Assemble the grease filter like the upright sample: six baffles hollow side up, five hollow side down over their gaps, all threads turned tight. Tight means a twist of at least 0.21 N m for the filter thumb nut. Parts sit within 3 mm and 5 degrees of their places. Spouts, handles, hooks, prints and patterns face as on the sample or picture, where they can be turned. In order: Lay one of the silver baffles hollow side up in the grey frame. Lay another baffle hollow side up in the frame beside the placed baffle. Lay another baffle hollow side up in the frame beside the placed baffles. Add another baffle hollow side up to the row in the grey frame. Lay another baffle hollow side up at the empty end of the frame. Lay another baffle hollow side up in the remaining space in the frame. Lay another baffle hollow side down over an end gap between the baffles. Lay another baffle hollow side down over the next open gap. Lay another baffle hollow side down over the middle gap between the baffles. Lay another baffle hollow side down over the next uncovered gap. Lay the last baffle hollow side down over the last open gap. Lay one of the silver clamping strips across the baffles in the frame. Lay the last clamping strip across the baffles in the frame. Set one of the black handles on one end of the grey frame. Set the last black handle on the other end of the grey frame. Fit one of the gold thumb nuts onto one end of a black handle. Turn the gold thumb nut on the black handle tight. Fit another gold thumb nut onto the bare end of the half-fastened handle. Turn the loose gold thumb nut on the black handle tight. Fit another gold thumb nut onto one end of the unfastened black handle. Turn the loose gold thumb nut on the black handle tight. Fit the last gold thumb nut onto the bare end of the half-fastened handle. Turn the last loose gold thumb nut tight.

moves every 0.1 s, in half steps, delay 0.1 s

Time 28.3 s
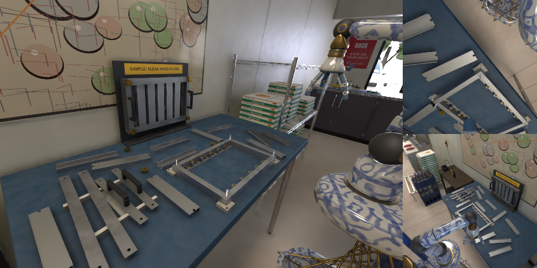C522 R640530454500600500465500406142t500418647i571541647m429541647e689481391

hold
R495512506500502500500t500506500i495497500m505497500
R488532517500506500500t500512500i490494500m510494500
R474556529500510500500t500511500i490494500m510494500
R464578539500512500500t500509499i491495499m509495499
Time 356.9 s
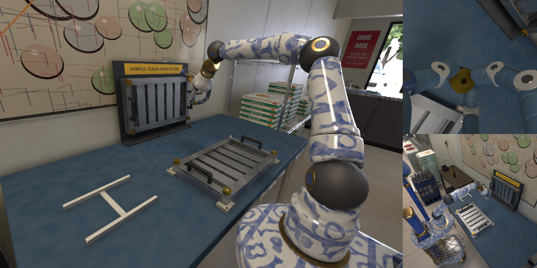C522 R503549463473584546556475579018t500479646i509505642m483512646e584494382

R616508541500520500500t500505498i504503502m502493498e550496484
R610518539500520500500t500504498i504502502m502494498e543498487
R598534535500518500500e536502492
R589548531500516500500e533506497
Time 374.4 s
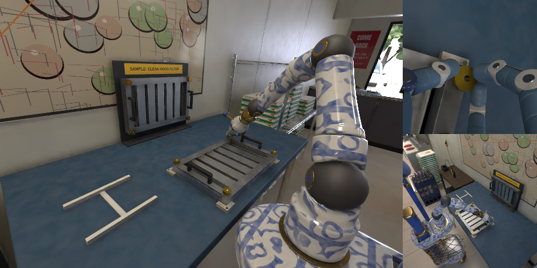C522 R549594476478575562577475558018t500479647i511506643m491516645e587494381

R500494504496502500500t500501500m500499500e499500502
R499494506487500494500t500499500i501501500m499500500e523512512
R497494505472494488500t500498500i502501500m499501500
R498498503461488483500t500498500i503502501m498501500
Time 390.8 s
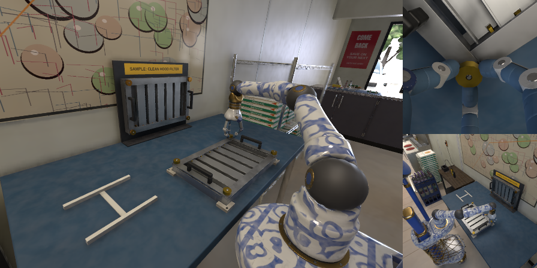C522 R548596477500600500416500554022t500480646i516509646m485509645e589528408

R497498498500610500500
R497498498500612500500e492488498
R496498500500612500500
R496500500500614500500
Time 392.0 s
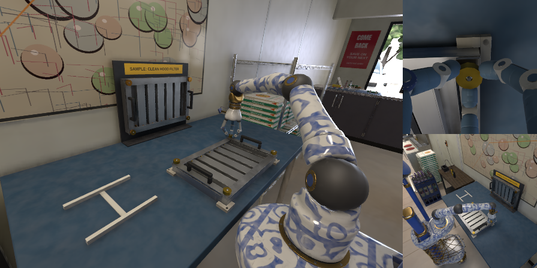C522 R548596477500600500600500507022t500481645i516510645m484509646e581520405

R494498501500610500500t500504498i495495497m507494496e486492496
R497498501500590500500t500501499i498498499m502498499
R496500502500562500500t500499500i499500500m499500500
R496498502501514498500t500498500i501500500m498500500
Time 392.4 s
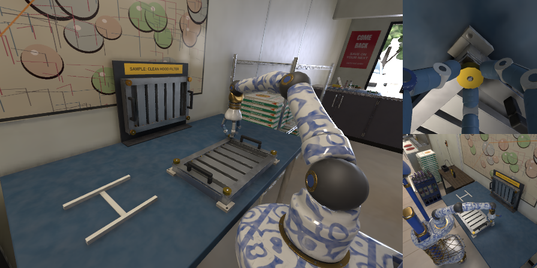C522 R548596477500600499580500440023t500480645i516511646m484511646e579518404

R497500501502464501500i501501500
R497500501502424501500t500498500i501500499m498499499
R500500500500398500500e517512506
R500500500500388500500i501499499m499500500
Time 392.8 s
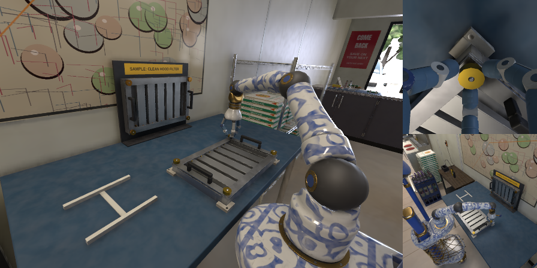C522 R548595477500600500595500469028t500478645i518512646m481511646e580519404

R502500501500388500500
R501500498500388500500e517514506
R498500499499388502500m501500500
R500500500499386502500t500498501i501501501m499501500
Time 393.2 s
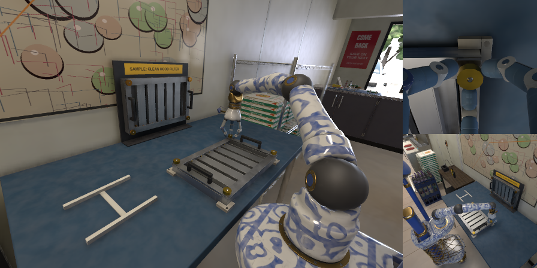C522 R548596477500600500587500549029t500478645i519512645m480511646e584522405

R500500500500388500500i502501501
R500500500500388500500e516514505
R500500500500388500500
R500500500500388500500m500501501
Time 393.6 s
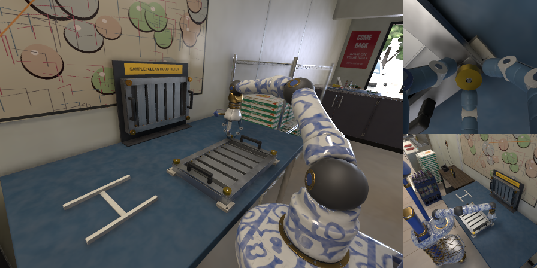C522 R548596477500600500521500598032t500476646i520512646m479512646e587525407

R500500500500388500500t500499501i501500501e513516506
R501500498499388502500
R503500499499388502500t500499500
R498500499500386500500e509516505
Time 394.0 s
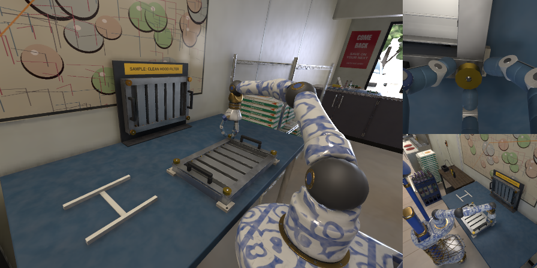C522 R548596477500600500443500582033t500475647i521513647m479513647e589528408

R500500500500386500500
R502500501500388500500m499500500
R500500500502388501500
R498500499500388500500e507516504
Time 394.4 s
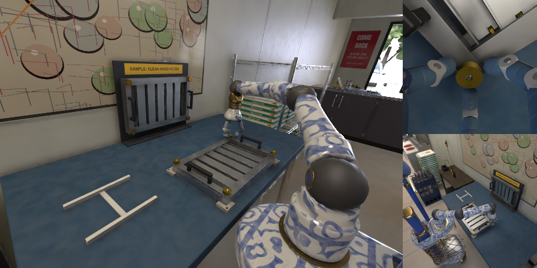C522 R548596477500600500401500512034t500475646i521513647m479513647e591530408

R498498499500388500500t500502500i497498500m503498500
R500500500500386500500t500508500i492495500m508495500
R500500500500390500500t500505500i497498499m503498499e505514503
R500500500500410500500t500505498i494496497m506496497
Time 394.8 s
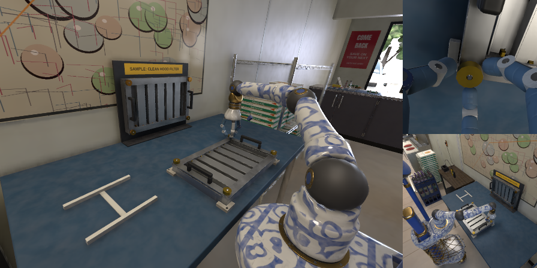C522 R548596477500600500424500435025t500479647i518510647m482510647e592533409

R500500500499436502500t500506497i491494495m509496495
R500498500500466500500t500507496i489492494m510495495
R500498500t500504499i494494497m506498498
hold
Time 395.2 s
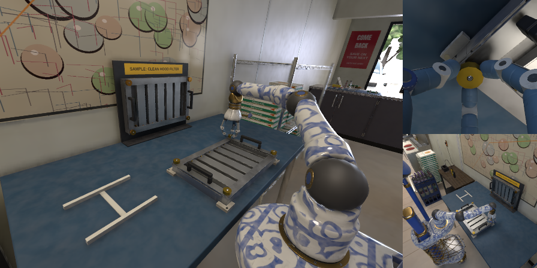C522 R548596477500600500456500410022t500481646i516511646m484509645e592534410

Rt500504499i494494497m506497498
R500498500500504500500t500504498m505497498
R500498500500522500500
R500498500500546500500
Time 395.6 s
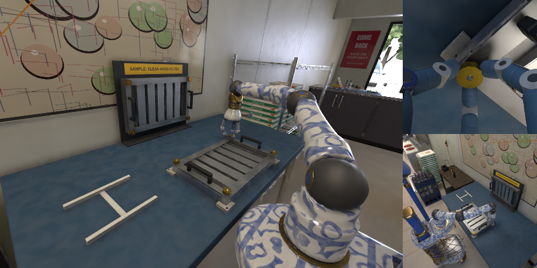C522 R548596477500600500453500412023t500480646i517510646m484509646e592534410

R500498500500576500500e497496501
R500500500500598500500
R500500500500608500500
R500498500500608500500t500506498i492495496m506496497e495488497
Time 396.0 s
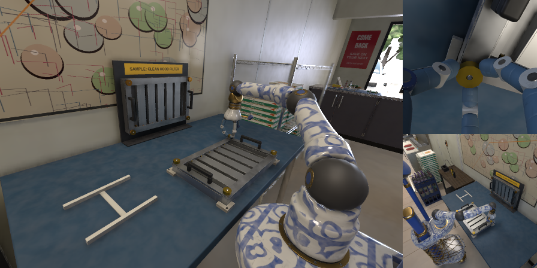C522 R548596477500600500412500453023t500480646i517509646m484509646e591532409

R498498499500610500500t500507497i491495495m507495496
R498498499500610500500i490495495m508495496
R498498499498610499500e490490496
R498498499500610500500i491495496
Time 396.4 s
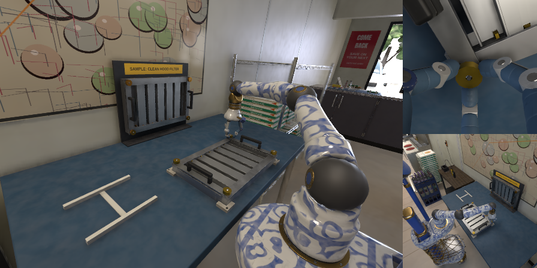C522 R548596477500600500405500532022t500480646i516509646m484509646e590529408

R498498499500610500500
R498498499500608500500e492490498
R497498501500610500500
R497498498500610500500
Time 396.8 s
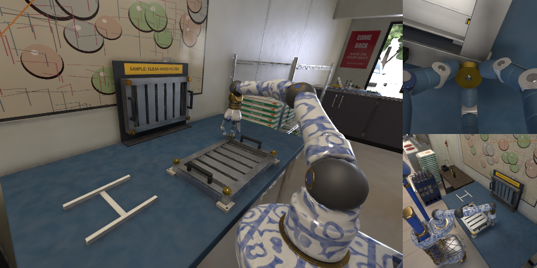C522 R548596477500600500458500591022t500480646i516509646m484509646e588527407

R496498500500610500500t500508497i493494496e489488495
R496498500500610500500
R496498500500610500500
R496498500500608500500e489490495
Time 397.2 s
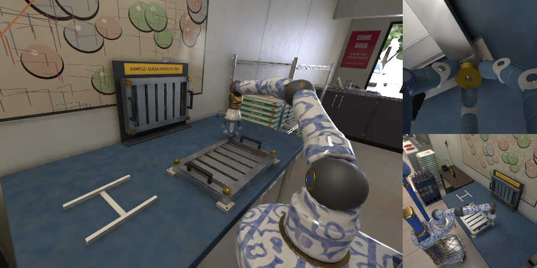C522 R548596477501600500547500588022t500480646i515509646m484509646e585524406

R496498500500608500500
R496498500500608500500
R494498501502610501500m509493495
R496498502502612501500e489490495
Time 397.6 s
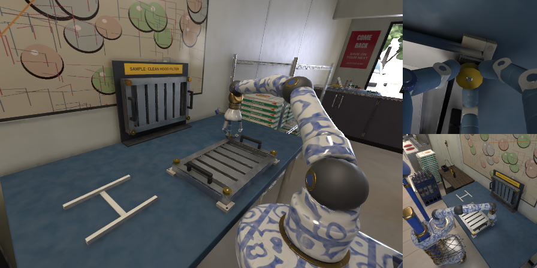C522 R548596477500600500597500526022t500481646i516510646m484510646e582521405

R496498502500608500500
R496498502500606500500t500505498i495495497m507494496
R496498502501588498500t500502499i498498499m502498499
R497498501500558500500t500499500i501500500m499500500
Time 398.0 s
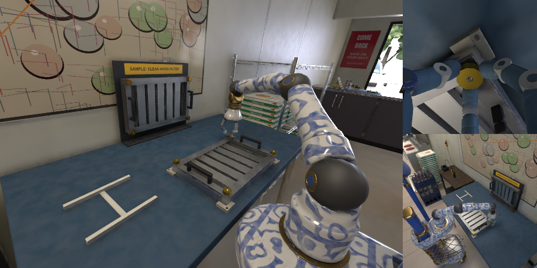C522 R548596477500600499592500460022t500481646i516510646m483510646e579519404

R497498501500510500500t500498500m499500500e504500500
R499500502500464500500t500497500i501500500m498500500e512508503
R499500502502424501500t500497500i501501499
R500500500502398501500i502500499m498501499
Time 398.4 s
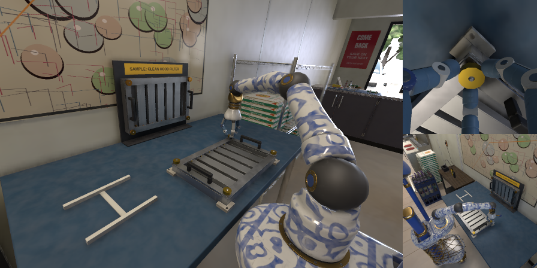C522 R548596477500600500593500462027t500479646i518512646m481511647e580520405

R500500500500386500500
R500500500500386500500i501500500m499501500e516516508
R500500500500386500500t500499501i501501501
R501500498500386500500
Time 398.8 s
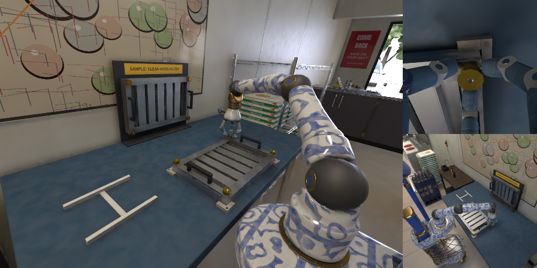C522 R547596477500600500590500543030t500477646i520512646m479512646e583522406

R501500498500386500500i501501500
R500500500499384502500t500499500i501500500m499500500e516516508
R500500500500384500500
R500500500500388500500
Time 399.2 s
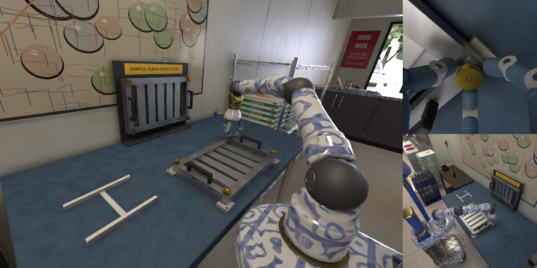C522 R548596477500600500527500596032t500476647i521512646m479513646e586525407

R498500499500388500500e512518507
R500500500500386500500
R502500501500384500500
R500498500500386500500
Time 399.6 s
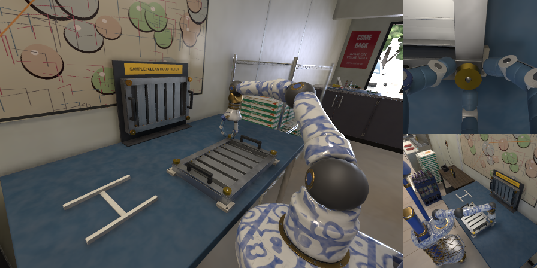C522 R548596477500600500446500584033t500475647i521512646m478513646e589528408

R500500500500388500500e510518506
R500500500499388502500
R500500500499386502500
R498500499500386500500
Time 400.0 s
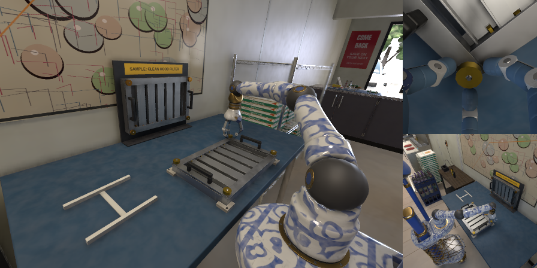C522 R548596477499600500401499516033t500475647i521512646m478513646e591531409

R500500500501386498500e507516504
R500500500502386501500t500503500i499499500m502499500
R501500498500388500500t500508500i494496500m506496500
R501500498500390500500t500504500i498498500m503498500e505514503
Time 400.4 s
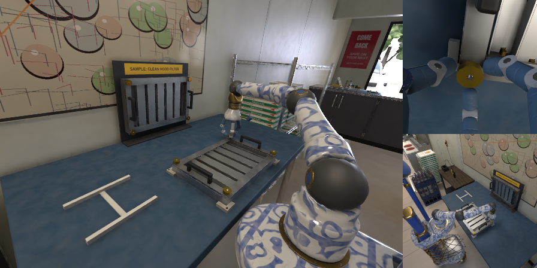C522 R548596477500600500429500430029t500478647i520511646m480512646e592533409

R500500500500408500500t500504498i495497498m505497498
R500500500500434500500t500506497i492495496m508496496
R500498500500464500500t500507496i490494495m509495495
Rt500506497i491493495m508496496
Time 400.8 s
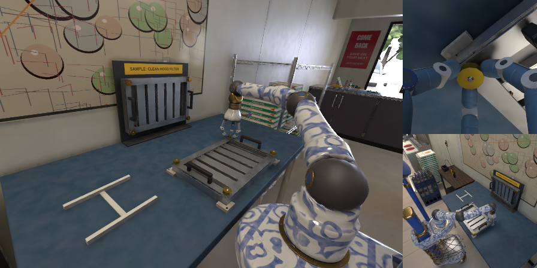C522 R548596477500600500471500404023t500481646i517511646m483509645e592535410

Rt500507497i491493495m509496496
Rt500504499i494494497m505498498
hold
hold
R500498500500522500500i494494497
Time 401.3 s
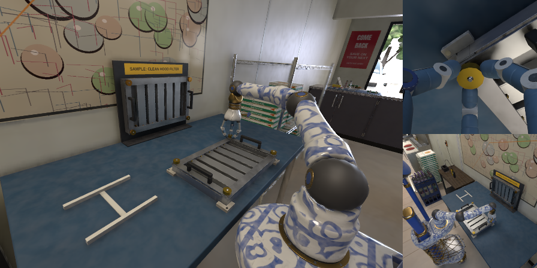C522 R548596477500600500473500404023t500481646i517511646m483510645e592535410

R500498500500550500500
R500498500500580500500e501496498
R498498499500602500500
R498500499500612500500t500505498i491495496m505495498
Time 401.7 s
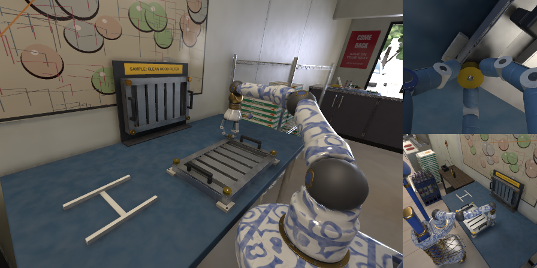C522 R548596477500600500427500432023t500481646i518509646m484511645e592534409

R498500499500612500500t500506497i490495495m506494497
R498498499500614500500t500507497i489495495m506494497e495488497
R498498499498614499500
R498498499498614499500t500508497
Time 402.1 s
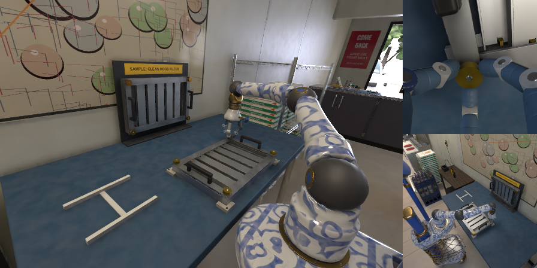C522 R548596477500600500400500509022t500480646i517509646m484509645e591531409

R498498499500614500500e493488496
R498498499500614500500
R498498499500614500500
R498498499500616500500e490486496
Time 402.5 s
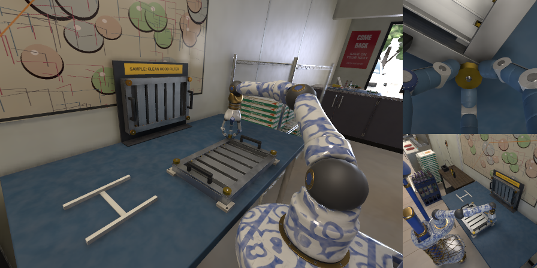C522 R548596477500600500440500580022t500480646i516509645m483508646e588528408

R497500498500614500500i492495496m508496496
R496500500500614500500
R496498500500614500500e488490497
R497498501500614500500
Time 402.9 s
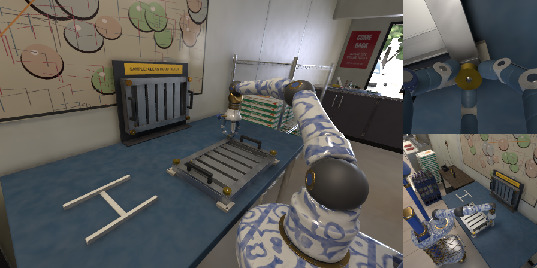C522 R548596477501600500520500598022t500481646i515510645m482509646e586525407

R497498501500616500500i494493496m510494496
R497498501500614500500
R496500500500614500500e491490495
R496498500500614500500
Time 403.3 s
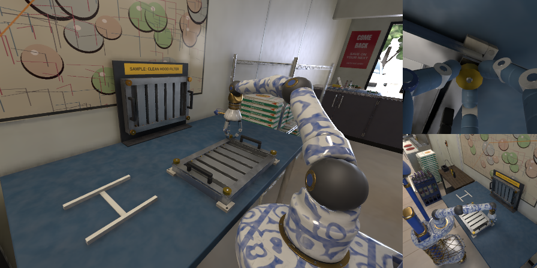C522 R548596477500600499587500550022t500481646i516510646m483510646e583523406

R497500501500616500500
R497500501500616500500
R497498501501610498500t500505498i494495497m506494496e487490494
R497500501501590498500t500501499i497498499m502498499
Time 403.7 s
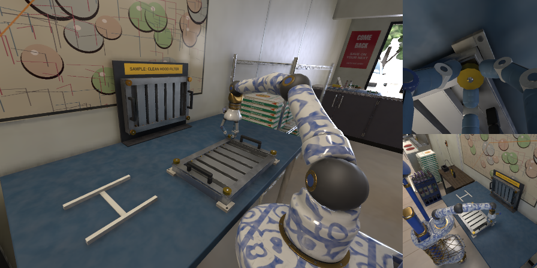C522 R548596477500600499595500468022t500482646i517510646m484511646e580520405

R497500501502562501500t500499500i499500500m499500500
R497498501502514501500t500498500i501500500m499500500
R497500501500464500500t500498500i501501499m498500500
R497500501500422500500t500497500i501501499m498500500
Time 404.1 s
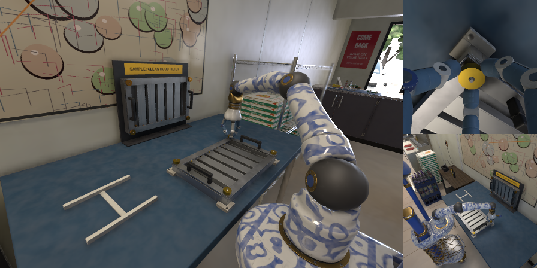C522 R547596477500600500590500456027t500480646i519512646m482512646e579519404

R500500500500396500500t500497500i501500499m497501500e517514506
R501500498500386500500
R502500501500386500500t500498500i501500500m499500500
R500500500500388500500i501500501
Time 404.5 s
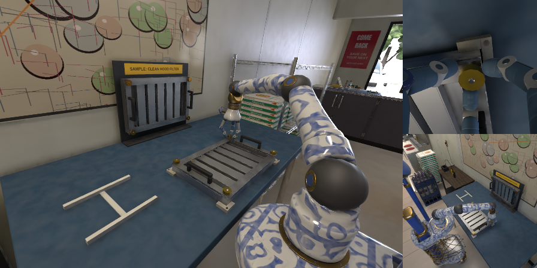C522 R547596477500600500594500534031t500477646i520512645m479513646e582522405

R500500500500386500500t500498501i501501501e517514506
R500500500499386502500i501501501m499500500
R500500500499386502500
R500500500500386500500i501500500e513514506
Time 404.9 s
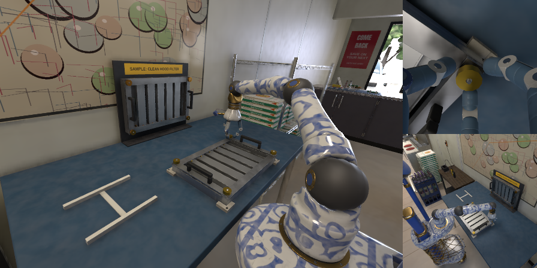C522 R547596477500600500538500593033t500475647i521512647m479513646e585525407

R501500498500386500500
R500500500500386500500
R500500500500386500500e511516505
R500500500500384500500
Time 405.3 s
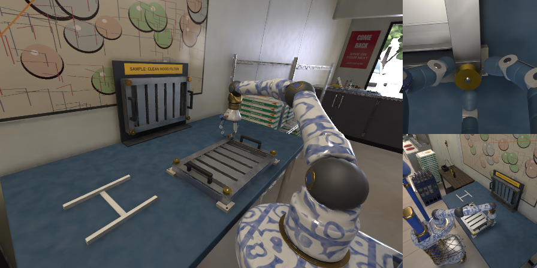C522 R547596477501600500456500590034t500475647i522512646m478513646e588527408

R500500500499384502500
R500500500499386502500e511518505
R500500500500388500500
R500500500502386501500
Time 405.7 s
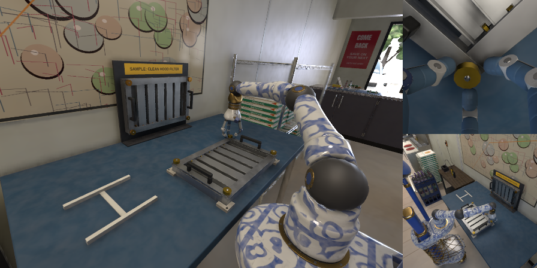C522 R547596477500600500403500526034t500475647i522512646m478513646e590531409

R498500499502386501500
R501500498500386500500e509516505
R500500500500386500500
R500500500500386500500
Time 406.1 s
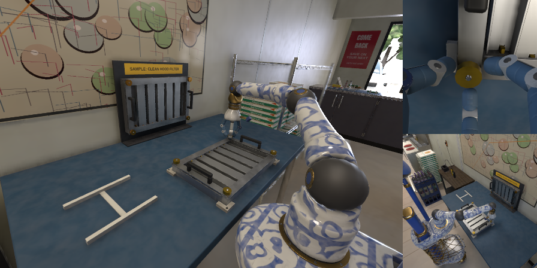C522 R547596477500600500417500444034t500475647i522512646m478513646e592533409

R500500500500386500500t500503500i498499500m502499500e506516501
R500500500502388501500t500509500i493496500m507496500
R500500500500392500500t500505500i497498500m503498500
R500500500500410500500t500504498i495497498m505497498
